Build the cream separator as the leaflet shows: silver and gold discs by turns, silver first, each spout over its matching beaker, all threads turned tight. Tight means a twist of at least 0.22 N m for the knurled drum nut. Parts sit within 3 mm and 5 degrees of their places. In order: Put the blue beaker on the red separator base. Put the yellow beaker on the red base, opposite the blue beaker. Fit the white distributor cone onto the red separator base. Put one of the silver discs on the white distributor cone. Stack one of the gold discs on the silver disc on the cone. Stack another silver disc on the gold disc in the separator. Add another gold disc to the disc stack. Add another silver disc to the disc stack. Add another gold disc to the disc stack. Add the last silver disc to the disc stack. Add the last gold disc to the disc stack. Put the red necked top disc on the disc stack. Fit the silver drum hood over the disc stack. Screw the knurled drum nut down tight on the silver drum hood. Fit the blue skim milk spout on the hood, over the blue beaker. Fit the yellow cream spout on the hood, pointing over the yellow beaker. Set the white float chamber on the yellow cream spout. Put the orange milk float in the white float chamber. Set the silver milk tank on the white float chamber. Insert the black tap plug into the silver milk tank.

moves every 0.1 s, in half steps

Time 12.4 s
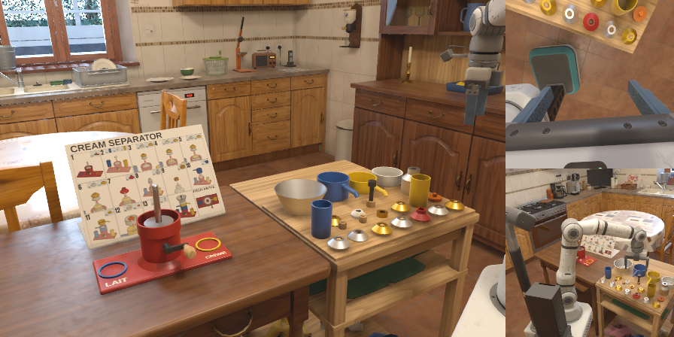C519 R639559514500600500561499579110e627479424

hold
B500500503
B500500510
B500500522
B500500536
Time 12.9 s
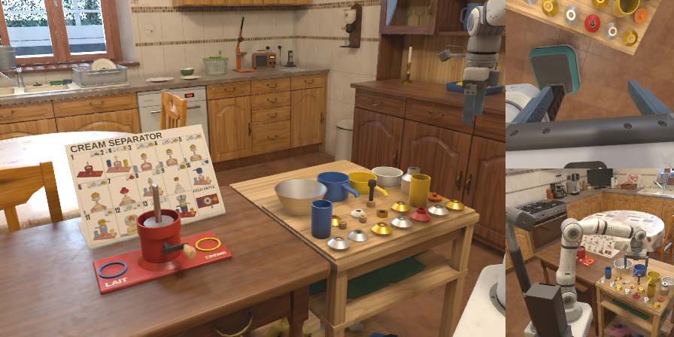C519 R638559514500600501561499580110e627479424

R498500501 B500500550
R498500501 B500500563
B500500576
R498500499 B499500587
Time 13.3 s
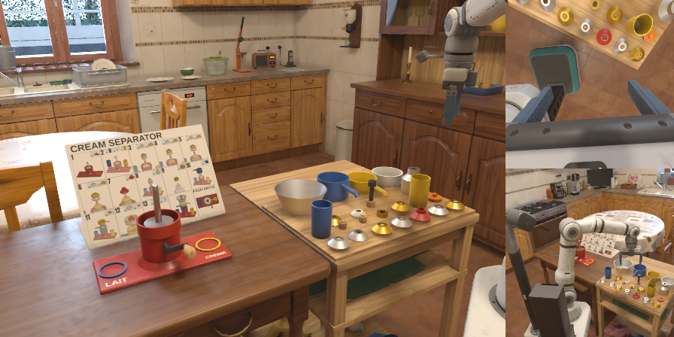C519 R622559514500600501549499587110e623479422

B500500596
R498500499 B500501606
R498500499500498500500 B500500615
R498500501 B500500619
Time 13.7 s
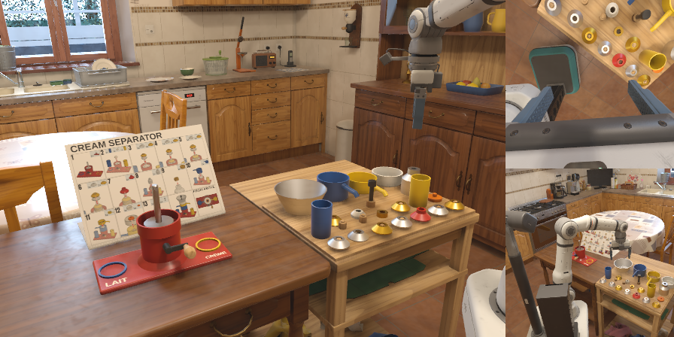C519 R598559508500600501530499596110e619479419

B500501621
B501501621
B498499620
B499501614
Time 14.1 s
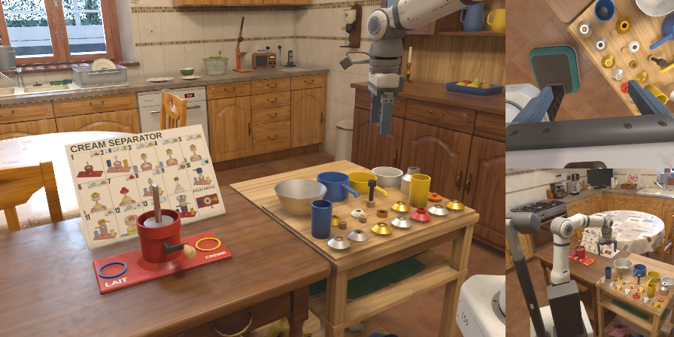C519 R574559497500600501508499600110e613479415

B501505606
B500501598
B499501591
B502505576
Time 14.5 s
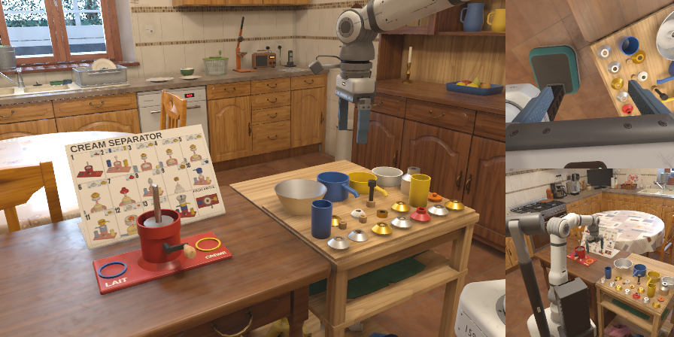C519 R551559479500600500483500599110e609479409

R492498488 B500502565
B499502555
B500504542
R496498495 B499504532
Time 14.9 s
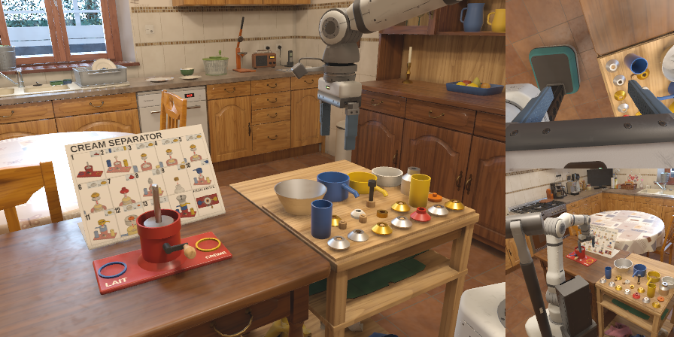C519 R542559469500600501473499596110e608479406

R501500502500502500500
B501504507
R499500498 B503504495
R498500499 B505504481
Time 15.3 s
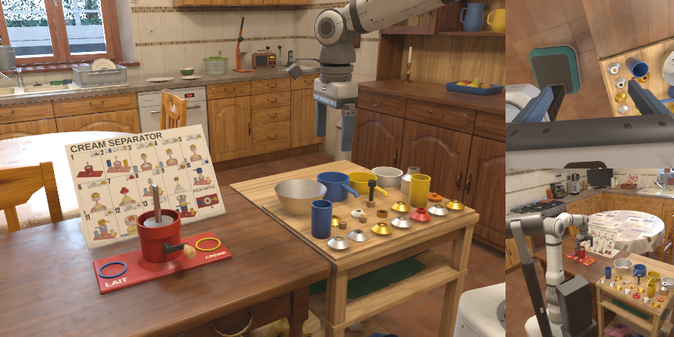C519 R541559467500600501472499596110e607479405

B507503465
B509503448
R500500500 B512503434
B514502422
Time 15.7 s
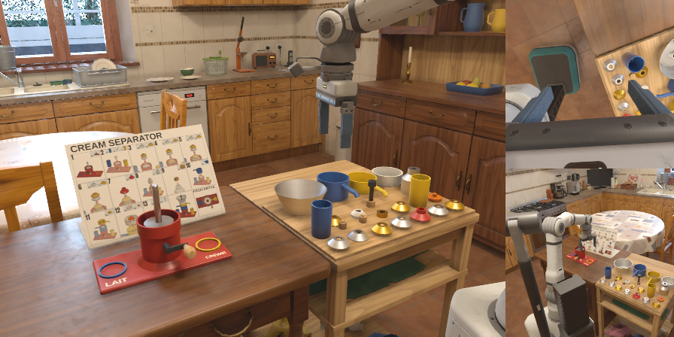C519 R543559474500600500480500598110e604479406

R501500502 B516502409
B518501398
R502500501 B520500388
B521500381
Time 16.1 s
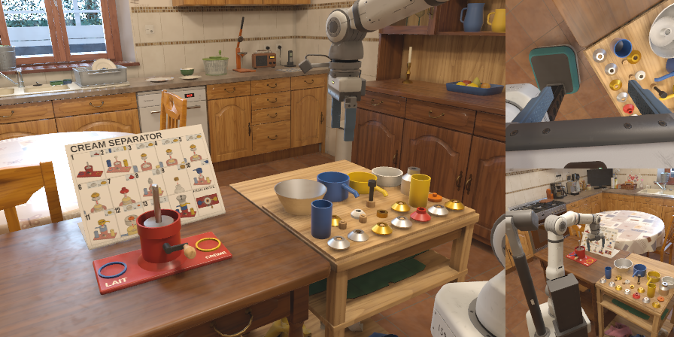C519 R550559488500600500497500600110e599479410

R502500499500502500500 B521499374
B523497367
R499502504 B523496365
B522497364
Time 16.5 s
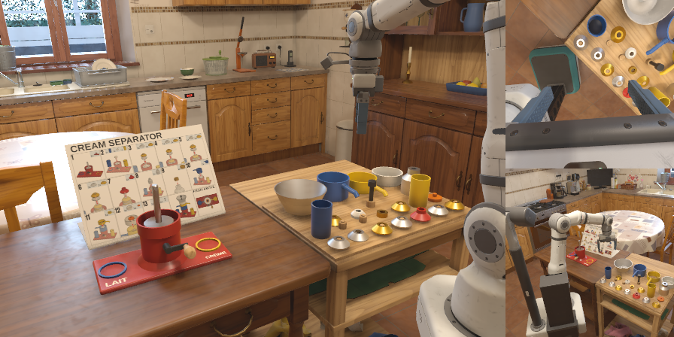C519 R564559502500600500519500598110e595479415

B524494366
B528490372
B524496385
B521497387
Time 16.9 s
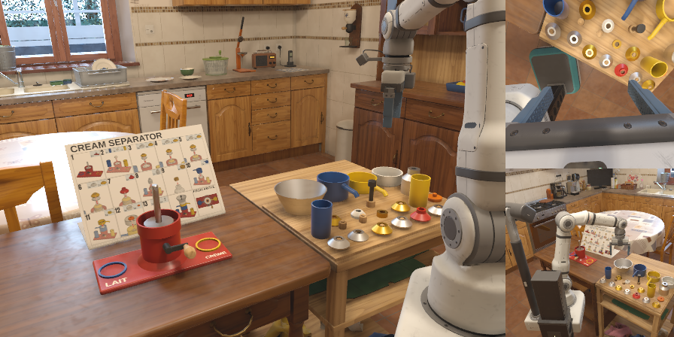C519 R591559514500600501549499587110e592479423

B522492397
R497510518 B520493407
B516497415
R501490483 B517492426
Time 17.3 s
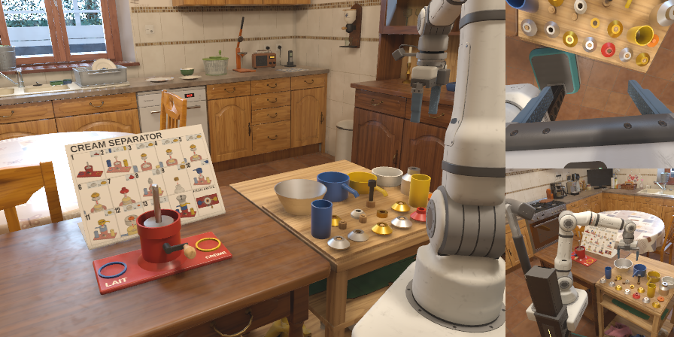C519 R612558518500600501568499573110e592479430

R498508515 B515491439
B511495449
R498490486502498499500 B509493457
B507491468
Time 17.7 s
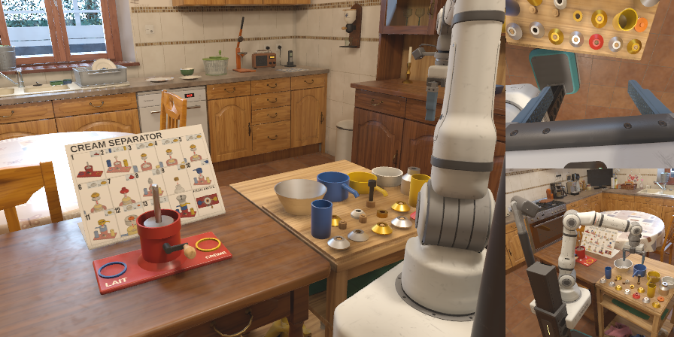C519 R622559522500600500576500565110e592479435

R500506508 B504492475
B502492483
R498498499
hold
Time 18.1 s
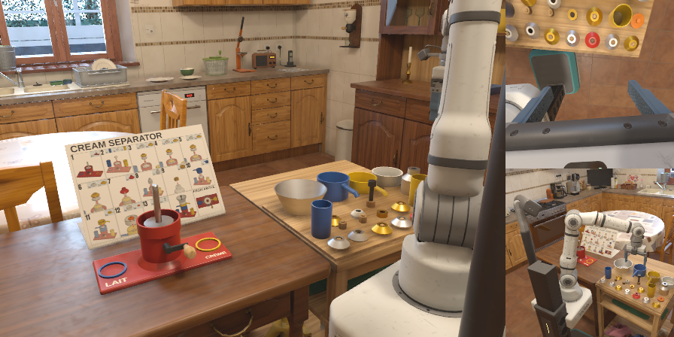C519 R625559522500600500578500562110e592479437

R498500499
hold
hold
hold
hold
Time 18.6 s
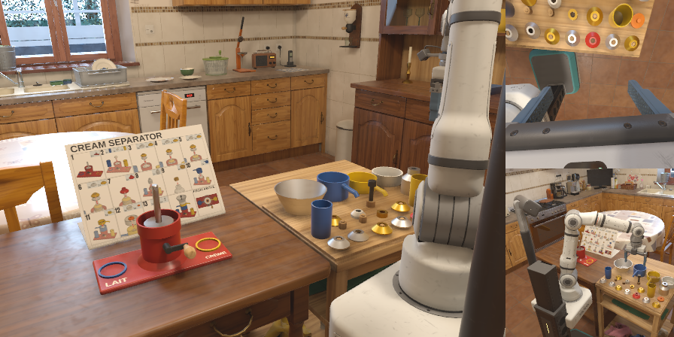C519 R625559522500600500578500562110e592479437

R485492498500500500462 B500500500
R465490495
R438508493500498500500
R420536489
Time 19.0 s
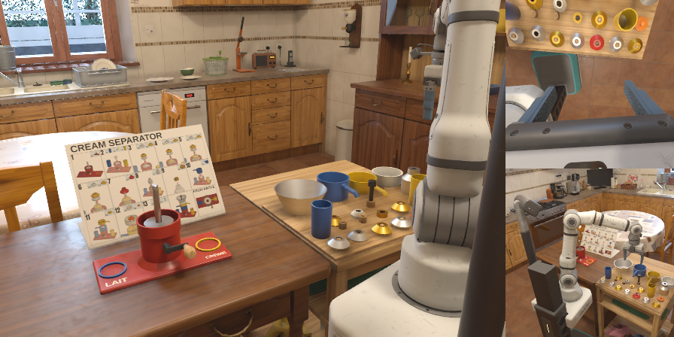C519 R618559521500600500578499562094e590478434

R412552490500498500500
R407556489500498500500
R407554489
R407554489501498502500
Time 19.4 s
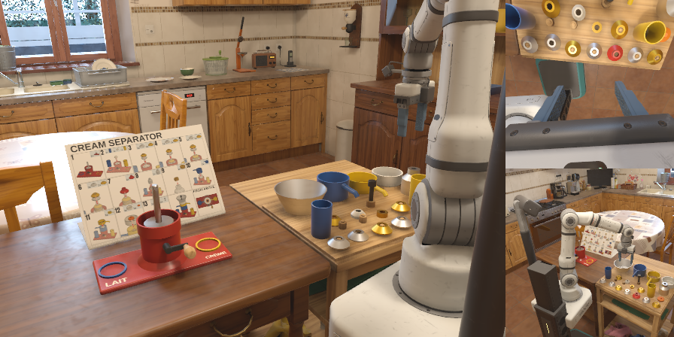C519 R599570519501600500577499563072e587478432

R408554491501496502500
R407556489
R407556489498498501500
R407554489498498501500
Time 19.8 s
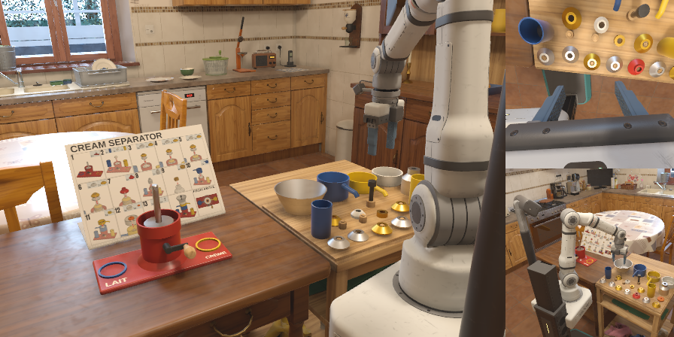C519 R580581516501600500576499565072e584478434

R408554491
R409554488501498502500
R410554490
R410554490501498502500
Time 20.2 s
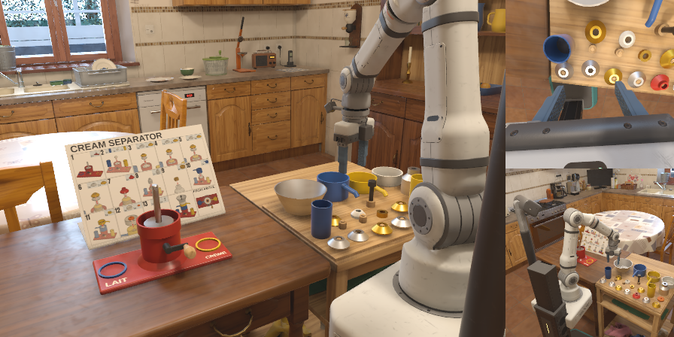C519 R561593514501600500575500566072e579479441

R414552491
R425548492500498500500
R448542494500498500500
R472534497
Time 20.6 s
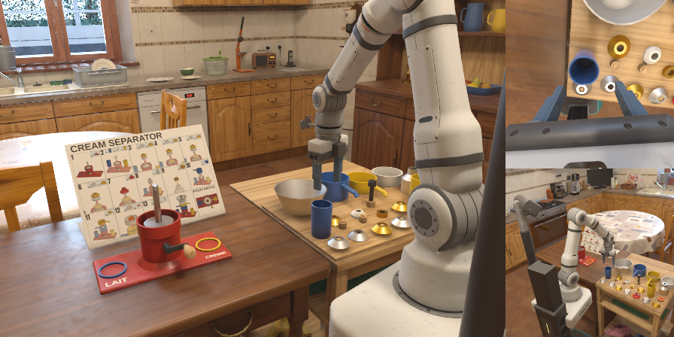C519 R546603513501600500574499567072e572482448

R489520499
hold
R500500500
hold
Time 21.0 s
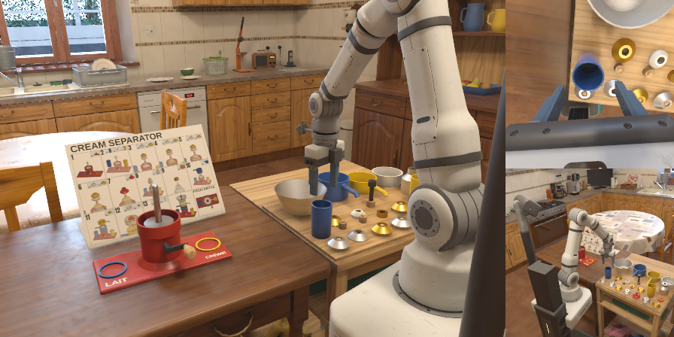C519 R544605513500600500574500567072e571483450

hold
hold
R498524501
R494548502
R494564502
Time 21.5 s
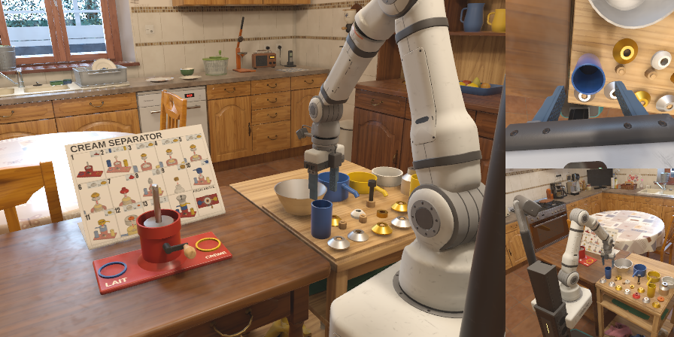C519 R544608513500600500574500567072e569484453

R494562502501498502500
R498550499
R500536500
R500518500
